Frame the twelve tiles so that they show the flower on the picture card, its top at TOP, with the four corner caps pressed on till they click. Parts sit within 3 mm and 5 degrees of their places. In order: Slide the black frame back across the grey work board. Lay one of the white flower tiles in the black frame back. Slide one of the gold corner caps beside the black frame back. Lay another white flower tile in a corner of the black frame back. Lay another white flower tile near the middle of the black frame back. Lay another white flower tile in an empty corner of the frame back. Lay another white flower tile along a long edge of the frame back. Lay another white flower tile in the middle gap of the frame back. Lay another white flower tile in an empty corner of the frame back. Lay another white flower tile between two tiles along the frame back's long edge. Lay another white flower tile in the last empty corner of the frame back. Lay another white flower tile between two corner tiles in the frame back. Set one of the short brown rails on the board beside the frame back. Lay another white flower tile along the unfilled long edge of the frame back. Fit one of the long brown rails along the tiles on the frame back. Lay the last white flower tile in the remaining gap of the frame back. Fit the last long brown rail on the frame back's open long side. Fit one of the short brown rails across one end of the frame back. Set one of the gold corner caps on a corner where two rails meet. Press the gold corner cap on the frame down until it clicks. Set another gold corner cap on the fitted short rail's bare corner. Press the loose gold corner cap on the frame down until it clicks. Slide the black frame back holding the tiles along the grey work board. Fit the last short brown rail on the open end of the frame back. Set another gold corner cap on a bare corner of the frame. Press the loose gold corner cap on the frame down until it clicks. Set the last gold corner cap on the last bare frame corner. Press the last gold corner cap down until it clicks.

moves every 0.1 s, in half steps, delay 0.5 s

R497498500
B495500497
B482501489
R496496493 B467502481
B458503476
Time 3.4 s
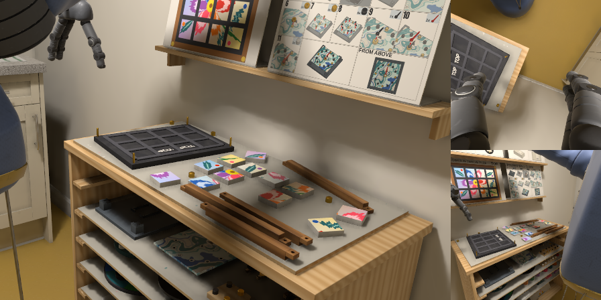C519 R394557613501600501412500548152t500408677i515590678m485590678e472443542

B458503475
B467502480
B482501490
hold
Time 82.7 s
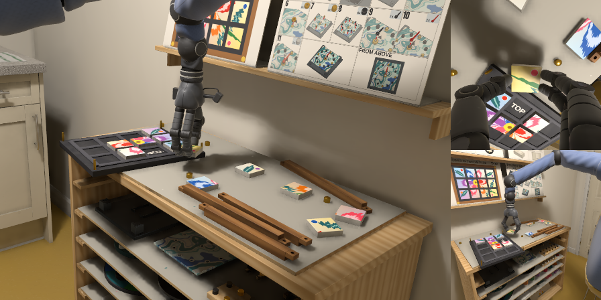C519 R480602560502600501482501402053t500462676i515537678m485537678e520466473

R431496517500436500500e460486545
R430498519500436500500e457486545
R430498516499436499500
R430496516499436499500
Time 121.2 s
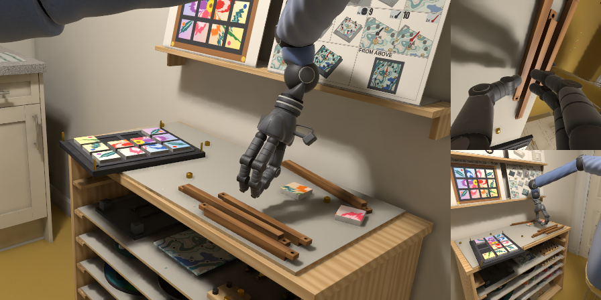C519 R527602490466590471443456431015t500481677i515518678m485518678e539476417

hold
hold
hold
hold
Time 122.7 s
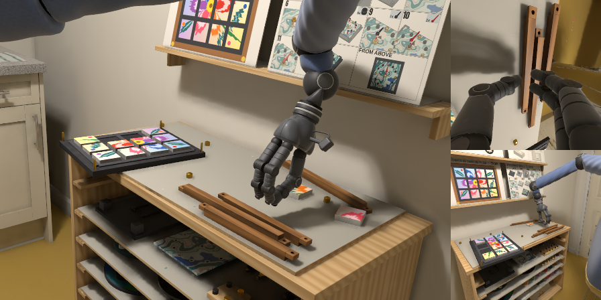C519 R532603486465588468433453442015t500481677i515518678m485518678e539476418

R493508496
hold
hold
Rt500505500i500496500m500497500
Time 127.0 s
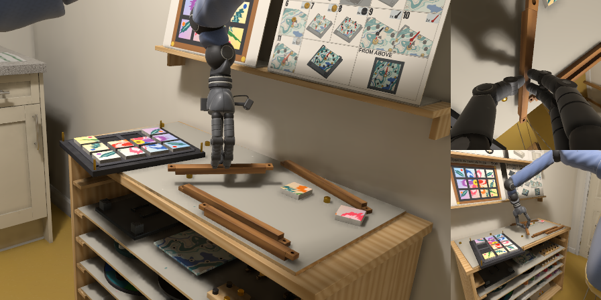C519 R502602538511593465524463410003t500487676i515512679m485512679e515463479

R485534522497486497500
R495534506500494500500
R499520501i500492497m500489495
R499506499t500504499i500496499m500495498
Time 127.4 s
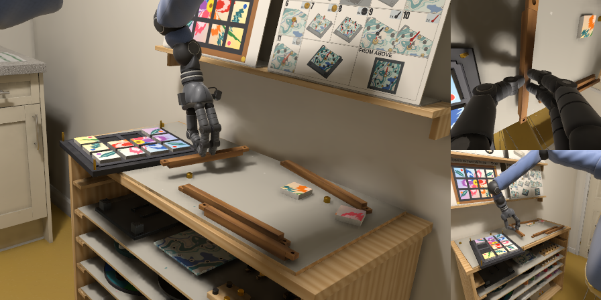C519 R492602557528589464554455429003t500487676i515512679m485512679e495463503

R496500499t500499500i500501500m500501500
Rt500498500i500502500m500502500
Rt500497500i500503500m500503500
Rt500496500i500504500m500504500
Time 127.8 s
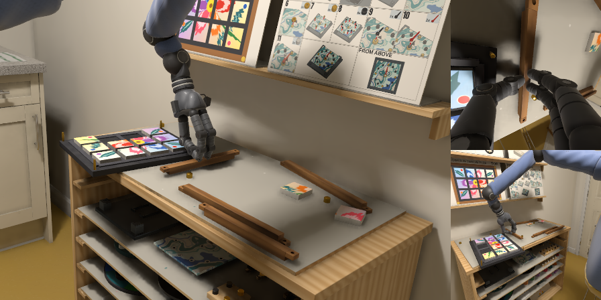C519 R491609560531588465559453434003t500487676i515512679m485512679e492468508

Rt500495500i500506500m500507500
Rt500497500i500506499m500506499
Ri500503499m500503499
Ri500500499
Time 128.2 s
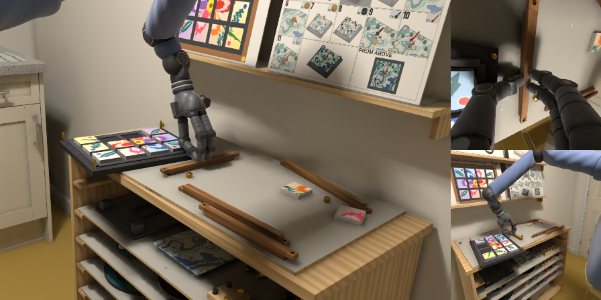C519 R490609561531589465559453434006t500485676i515514679m485513679e492468508

Ri500499500m500499500
hold
hold
R495472506501502499500e492484500
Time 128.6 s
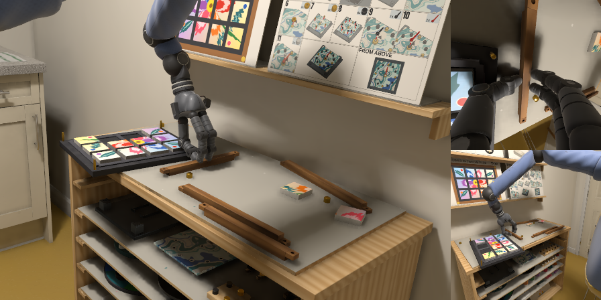C519 R490609560530589465558454433016t500480677i515519678m485519678e492468508

R495452509504508498500t500495500i500504500m500504500e484460496
R517456494511520497500t500487500i500513500m500513500e513464471
R546476472518534495500t500479500i500521500m500521500e556488440
R571490454524546495500t500480500i500521500m500521500e584502414
R582496448527552495500t500486500e592508400
R583498447527554495500e589510391
R579496448525554496500
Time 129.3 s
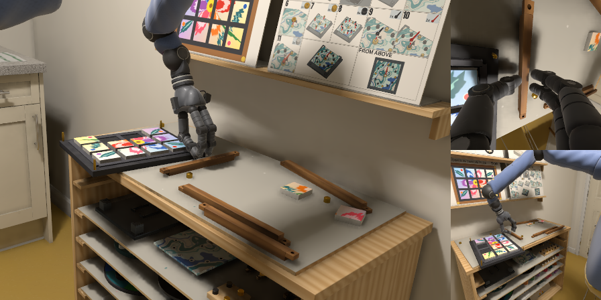C519 R490603562530589466555455430019t500478677i515520678m485520678e492461505

R579494448524554498500
R582494448523554499500
R583496447521556501500
R583498447520556502500e553528388
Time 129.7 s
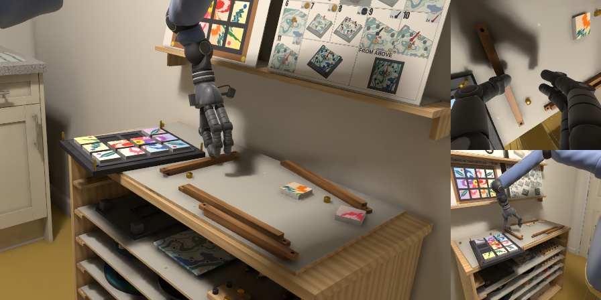C519 R507602552522594474524469408062t500457677i515541678m485541678e511461483

R582498448518554504500e545528391
R576496451517552505500e540536397
R567498456514548505500e538556404
R554500463510538504500e530556424
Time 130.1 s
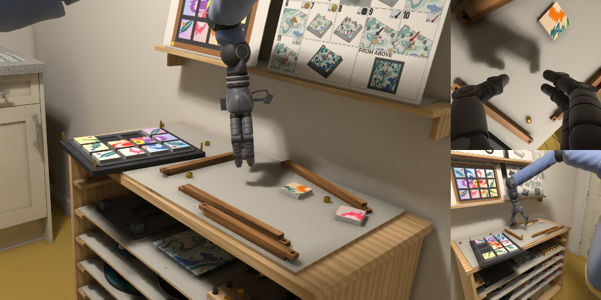C519 R525602541514598484483486402065t500456677i515543678m485543678e527466457

R539504473506526503500
R522508485504516501500
R510504493503508500500
hold
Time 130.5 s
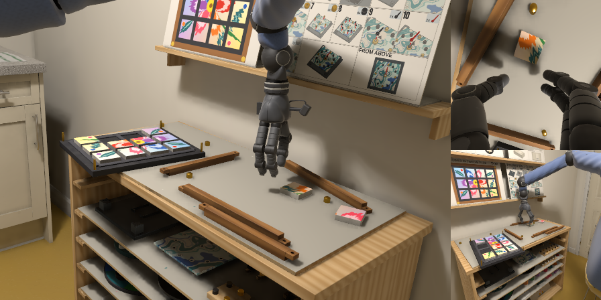C519 R543602530506600494445498417065t500456677i515543678m485543678e536473433

R499498499500502500500
hold
hold
hold
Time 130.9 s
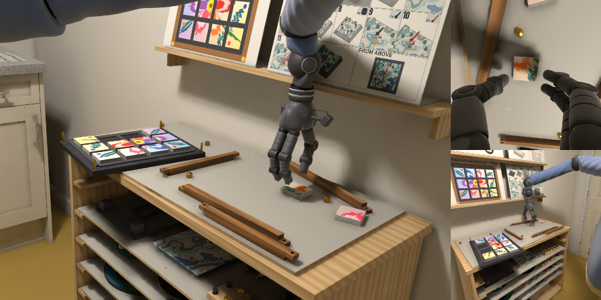C519 R551604524502600498430500428065t500456677i515543678m485543678e539478425

hold
R497510500
R499526499
R499530499
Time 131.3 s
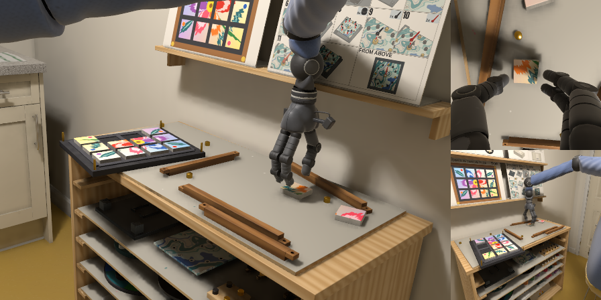C519 R551604524502600498429500429065t500456677i515543678m485543678e539479425

R499522499501500499500t500501500m500499500
R499514499t500504500i500497500m500497500
R497508497t500501500i500499500m500499500
R497502500t500503500i500497500m500497500
R497498500t500499500i500499500m500500499
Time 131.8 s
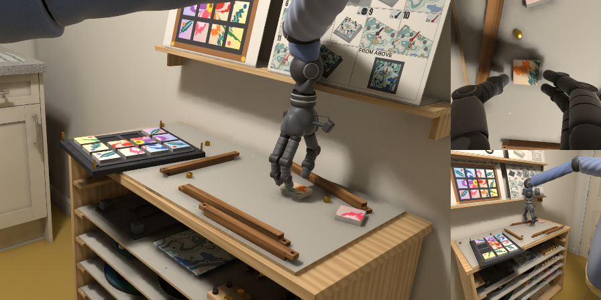C519 R551608524502600498430500429065t500456677i515543678m485543678e539481426

Ri500499500m500501500
Rt500504500i500496500m500496500
Rt500505500i500495500
Rt500505500i500495500m500495500
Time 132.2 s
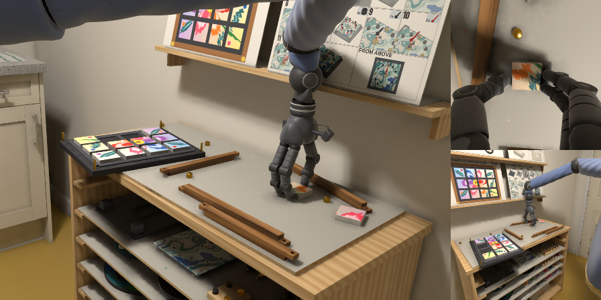C519 R552612524502600498430500429061t500458677i515541678m485541678e540483426

Rt500501500i500499500m500499500
Rt500505499i500497499m500497499
Rt500510498i500494499m500494499
Rt500513497i500491498m500491498
hold
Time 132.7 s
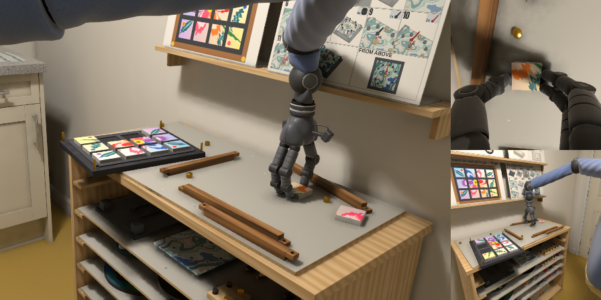C519 R552612524503600498430501429055t500460677i515538678m485538678e540483426

Rt500513497i500490498m500490498
Rt500512497
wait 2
R487470505
R472446512e493476510
R443450528499502501500e491476527
R414468545497504503500e489486550
R397484554497504503500e488494563
R390494558497504503500e485498571
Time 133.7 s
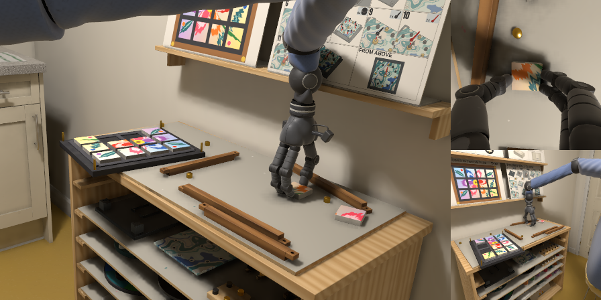C519 R551611524502600498430500429053t500462676i515538678m485538678e540482426

R386496557497504503500e482502577
R386494557497504503500e480502577
R388494557497504503500e478504576
R386496557499504504500e474506580
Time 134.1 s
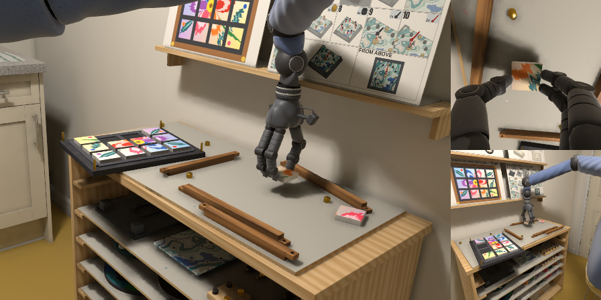C519 R537603532501600498428499430053t500462676i515538678m485538678e537477435

R386496557499504504500e470506581
R387494558497504503500e466506583
R387494558e463510583
R387496556500504503500e458508582
